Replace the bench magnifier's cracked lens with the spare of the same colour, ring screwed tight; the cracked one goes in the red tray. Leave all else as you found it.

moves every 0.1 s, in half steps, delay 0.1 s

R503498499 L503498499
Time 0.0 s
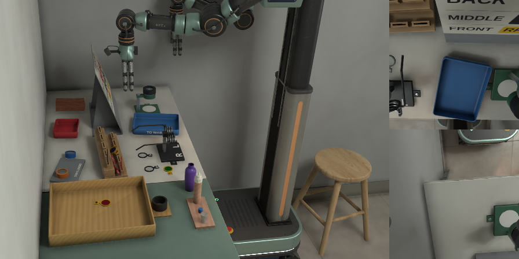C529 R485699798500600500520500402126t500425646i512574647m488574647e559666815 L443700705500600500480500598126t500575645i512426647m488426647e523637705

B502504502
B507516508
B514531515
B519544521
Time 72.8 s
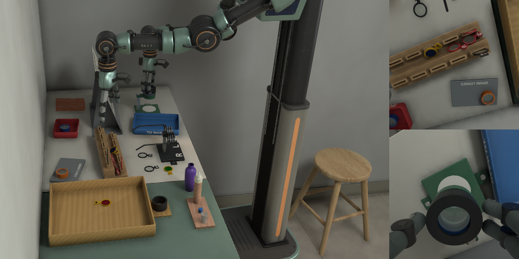C529 R461730752500600500492500400057t500462646i512536647m488536646e537665776 L435700642500600500486500401126t500575645i512426647m488426647e514631652

R503498499500384500500
R502498501500384500500
R502498501500386500500
R502498501500386500500
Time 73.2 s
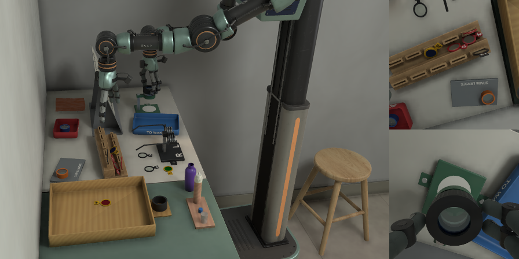C529 R461730752500600500569500427057t500462646i512536647m488536646e537665776 L435700642500600500486500401126t500575645i512426647m488426647e514631652

R503498499500390500500t500504500i500496500m500496500
R503498499500426500500t500505500i500495500m500495500
R501498498499466502500t500505500i500495500m500495500
R503498499499490502500t500500499i500495500m500495500
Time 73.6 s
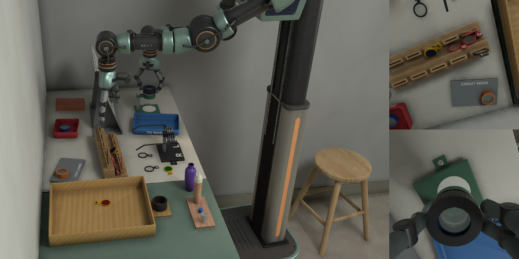C529 R461730752500600500599500490052t500465646i512534647m488534646e537665776 L435700642500600500486500401126t500575645i512426647m488426647e514631652

R503496499500498500500t500507498i500495499m500495499
Rt500522494i500485497m500485497
Rt500534488i500476493m500476493
R501498498500508500500t500536486i500474492m500473492
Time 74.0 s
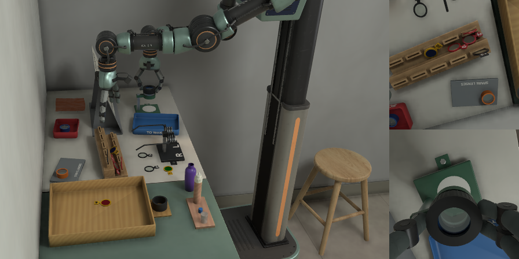C529 R461730752500600500600500495048t500466645i512531647m488532646e537665776 L435700642500600500486500401126t500575645i512426647m488426647e514631652

R503498499500544500500i500473491
R503496499499586502500t500532488i500474492
R503496499501606503500t500531488m500474492
R503496499502610501500t500530489i500475493m500475493
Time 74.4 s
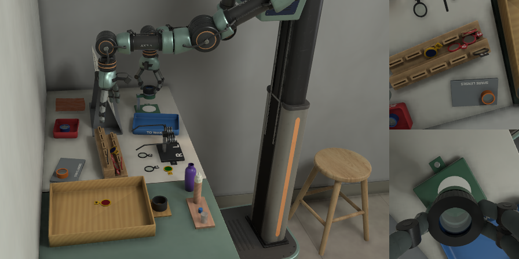C529 R461731752500600500589500455046t500468645i512531646m488532646e537665776 L435700642500600500486500401126t500575645i512426647m488426647e514631652

R503496499500612500500i500476493
R503498499500614500500t500530490m500476493
R503496499499610502500
R501496498502612501500
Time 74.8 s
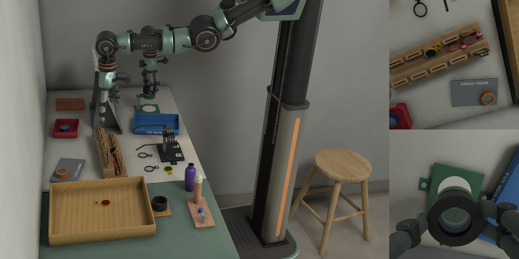C529 R461731752501600500529500404046t500468645i512531646m488532646e537665776 L435700642500600500486500401126t500575645i512426647m488426647e514631652

R501498498502610501500
R501496498500610500500
R501496498499614502500
R501498498500614500500
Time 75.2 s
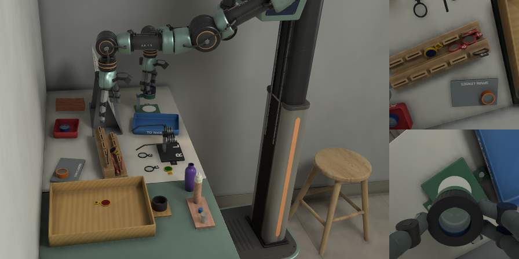C529 R461731752500600500461500408046t500468645i512531646m488532646e537665776 L435700642500600500486500401126t500575645i512426647m488426647e514631652

R501498498502610501500
R500496500500610500500t500529490i500477494m500477494
R500496500500612500500
R500498500500614500500
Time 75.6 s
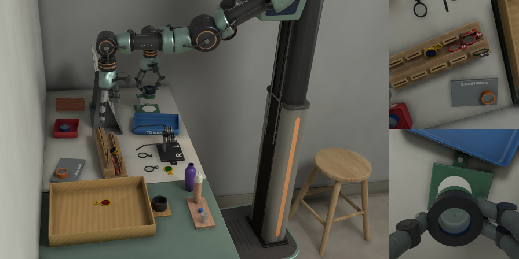C529 R461731751500600500406500465046t500468645i512531646m488532646e537665776 L435700642500600500486500401126t500575645i512426647m488426647e514631652

R500498500502612501500
R500496500500612500500
R500496500500612500500
R500498500500612500500
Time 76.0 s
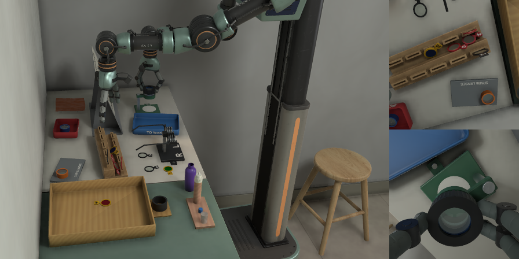C529 R461731751500600500410500544046t500468645i512531646m488531646e537665776 L435700642500600500486500401126t500575645i512426647m488426647e514631652

R502498501500610500500
R502496501500612500500i500478494
R502498501500612500500
R502498501500612500500
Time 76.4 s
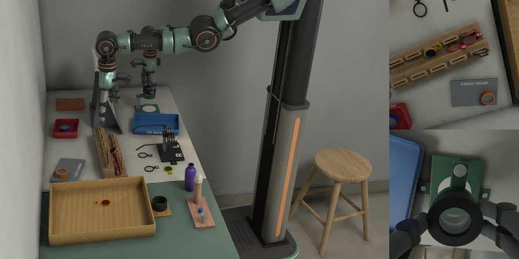C529 R461731751500600500470500595046t500468645i512531646m488531646e537665776 L435700642500600500486500401126t500575645i512426647m488426647e514631652

R502496501500610500500
R502498501500612500500
R502498501500612500500
R502496501500604500500t500522494i500483496m500483496
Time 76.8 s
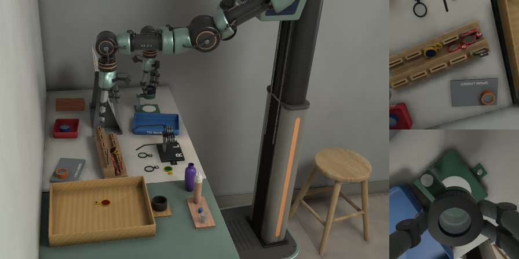C529 R461731751500600500548500587046t500468645i512531646m488532646e537665776 L435700642500600500486500401126t500575645i512426647m488426647e514631652

R502496501500566500500t500508499i500494499m500494499
Rt500499500i500501500m500501500
R503498499499500502500t500498500i500502500m500502500
R503498499499492502500t500497500i500503500m500503500
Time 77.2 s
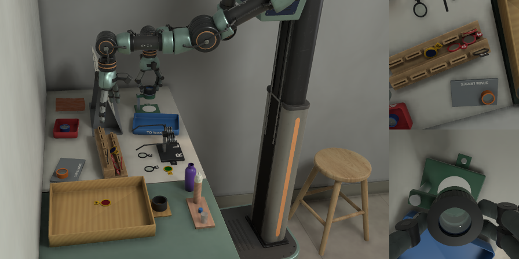C529 R461731752500600500584500554049t500466645i512532647m488533647e537665776 L435700642500600500486500401126t500575645i512426647m488426647e514631652

R503498499500478500500t500497500i500503500m500503500
R503498499500458500500
R503498499500428500500i500502500
R503498499502402501500
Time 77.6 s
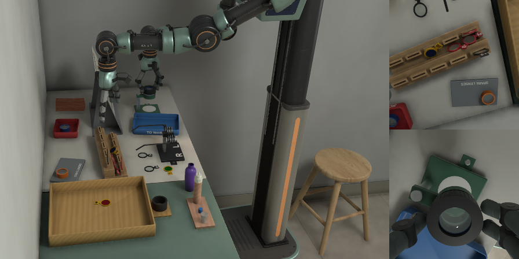C529 R461731752500600500574500567055t500463645i512535647m488536647e537665776 L435700642500600500486500401126t500575645i512426647m488426647e514631652

R502498501502388501500
R503498499500384500500
R503498499500384500500
R503498499500384500500
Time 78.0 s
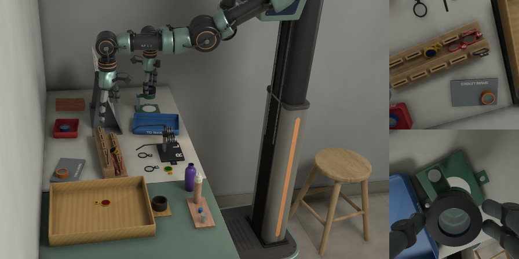C529 R461731752500600500508500600057t500463645i512536647m488536647e537665776 L435700642500600500486500401126t500575645i512426647m488426647e514631652

R503498499500384500500
R503498499500386500500
R504498500500384500500
R504498502500384500500
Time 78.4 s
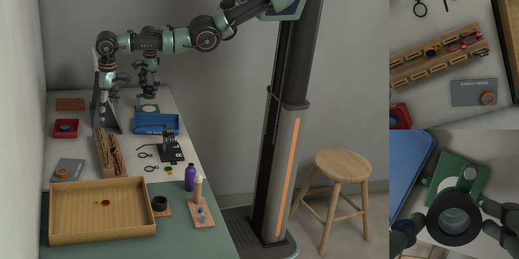C529 R461731751500600500431500572057t500463645i512536647m488536647e537665776 L435700642500600500486500401126t500575645i512426647m488426647e514631652

R502498501500386500500
R502498501500384500500
R503498499500384500500
R503498499500386500500
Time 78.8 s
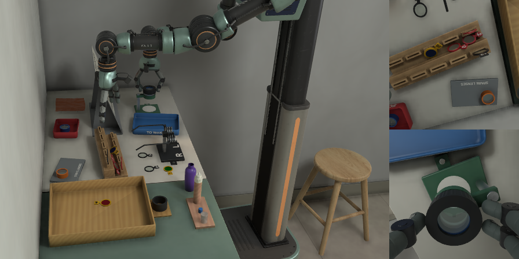C529 R461731752500600500400500496057t500463645i512536647m488536647e537665776 L435700642500600500486500401126t500575645i512426647m488426647e514631652

R503498499500386500500
R502498501500388500500
R502498501502386501500
R502498501502384501500
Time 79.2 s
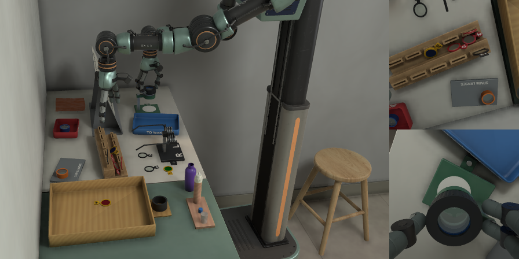C529 R461731752500600500435500424057t500463645i512536647m488536647e537665776 L435700642500600500486500401126t500575645i512426647m488426647e514631652

R503498499500384500500
R503498499500384500500
R502498501500384500500
R502498501500386500500
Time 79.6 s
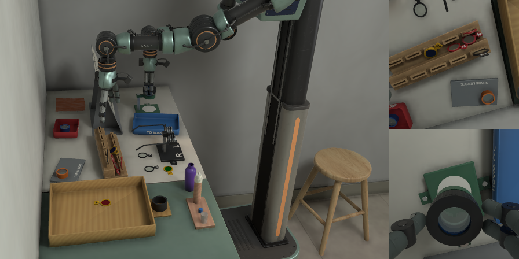C529 R461731752500600500514500401057t500463645i512536647m488536647e537665776 L435700642500600500486500401126t500575645i512426647m488426647e514631652

R501498498500386500500
R501498498500386500500
R503498499500384500500
R502498501500390500500t500504500i500496500m500496500
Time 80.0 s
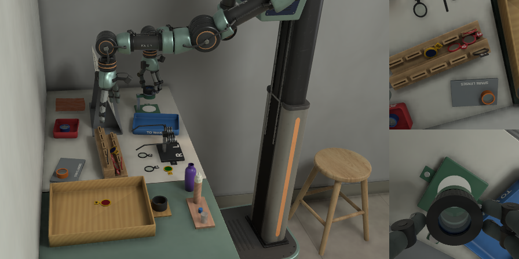C529 R461731752500600500582500442057t500463645i512536647m488536647e537665776 L435700642500600500486500401126t500575645i512426647m488426647e514631652

R502498501502428501500t500505500i500495500m500495500
R502498501502464501500t500505500i500495500m500495500
Rt500501500i500499500m500499500
Rt500513497i500490498m500490498
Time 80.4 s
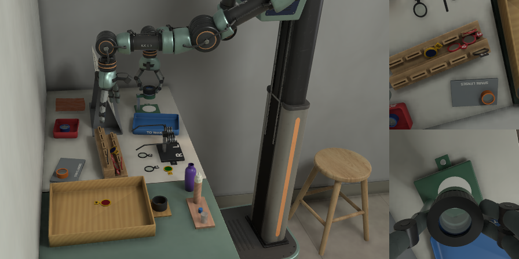C529 R461731752500600500600500494051t500465646i512533647m488534647e537665776 L435700642500600500486500401126t500575645i512426647m488426647e514631652

Rt500527492i500480495m500480495
Rt500536486i500472492m500473492
R503496499500506500500
R504496497500544500500i500473492m500472492
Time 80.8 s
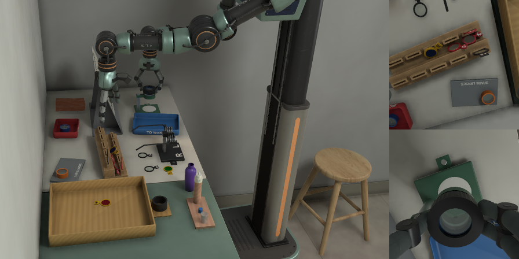C529 R461731752500600501600500494047t500468645i512531646m488532646e537665776 L435700642500600500486500401126t500575645i512426647m488426647e514631652

R504496497499586502500t500533487i500474492m500473492
R504496497499606502500t500532488i500475493m500474493
R504496497499612502500t500531488m500475493
R501496498500612500500t500531489i500476493
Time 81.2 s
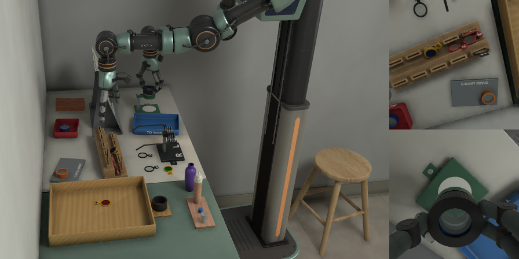C529 R461731752500600500579500438047t500468645i512531646m488532646e537665776 L435700642500600500486500401126t500575645i512426647m488426647e514631652

R501496498500612500500
R501496498499612502500
R501496498501612503500
R501496498500612500500
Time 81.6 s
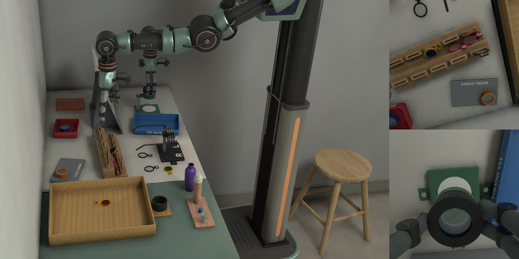C529 R461731752500600500509500400047t500468645i512531646m488532646e537665776 L435700642500600500486500401126t500575645i512426647m488426647e514631652

R499496497500610500500
R499496497500612500500
R498496499501612503500
R500496500501612503500
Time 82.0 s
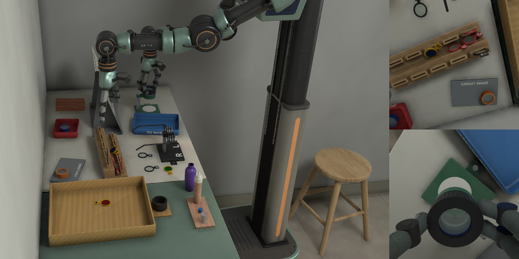C529 R462731752501600500434500425047t500468645i512531646m488532646e537665776 L435700642500600500486500401126t500575645i512426647m488426647e514631652

R500496500502610501500
R500496500500612500500
R499496502500610500500
R499496502500612500500
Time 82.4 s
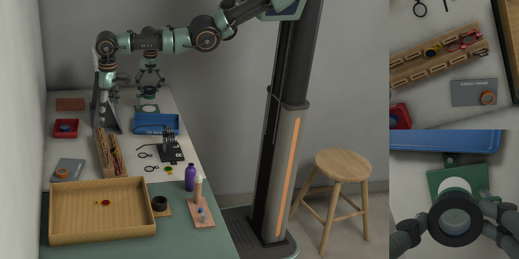C529 R461731751500600500400500494047t500468645i512531646m488532646e537665775 L435700642500600500486500401126t500575645i512426647m488426647e514631652

R499496502500614500500
R499496502502612501500
R501496503502610501500
R501496503500612500500t500530489m500476493
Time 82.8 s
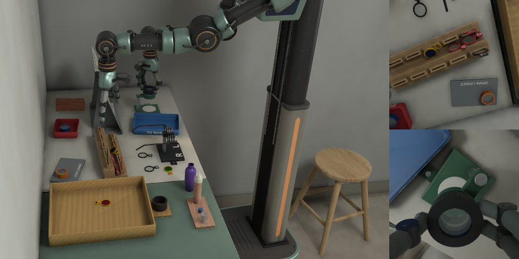C529 R461731751500600500428500569047t500468645i512531646m488532646e537665775 L435700642500600500486500401126t500575645i512426647m488426647e514631652

R501496503500612500500
R502496501500614500500
R504496502500614500500
R504496502500612500500
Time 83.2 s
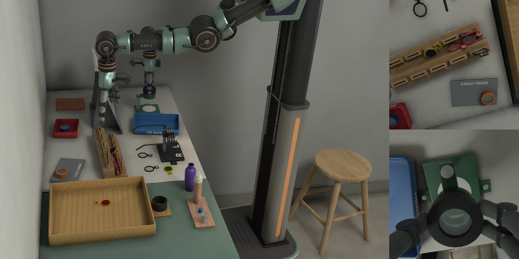C529 R461731751500600500500500600047t500468645i512531646m488532646e537665775 L435700642500600500486500401126t500575645i512426647m488426647e514631652

R504496502500612500500
R504496502500612500500
R504496500500604500500t500523493i500482496m500482496
R504496500500566500500t500508498i500494499m500494499
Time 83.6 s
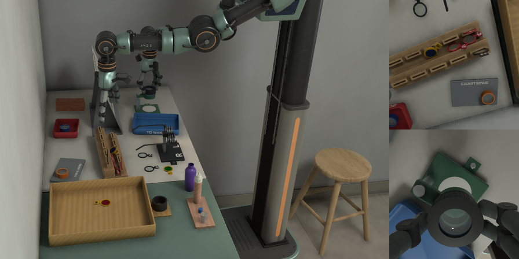C529 R461731752500600500578500563047t500468645i512531646m488532646e537665776 L435700642500600500486500401126t500575645i512426647m488426647e514631652

Rt500499500i500501500m500501500
R503496499500500500500t500498500i500502500m500502500
R503498499500492500500t500498500i500503500m500503500
R503498499500478500500t500498500i500503500m500503500
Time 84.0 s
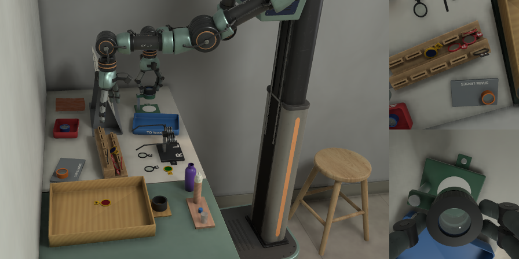C529 R461731752500600500583500556053t500464645i512534647m488534646e537665776 L435700642500600500486500401126t500575645i512426647m488426647e514631652

R503498499500458500500
R503498499499430502500
R503498499499406502500i500501500
R502498501500394500500t500499500i500501500
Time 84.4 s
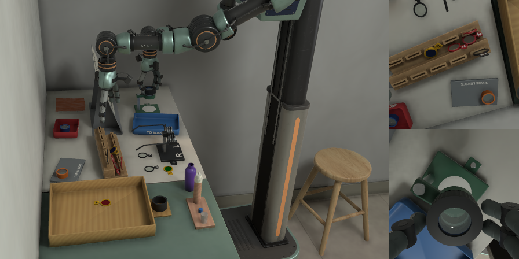C529 R461731751500600500557500582056t500463645i512535647m488536646e537665776 L435700642500600500486500401126t500575645i512426647m488426647e514631652

R502498501502392501500
R503498499502390501500i500501500
R504498497500392500500
R503496499500392500500
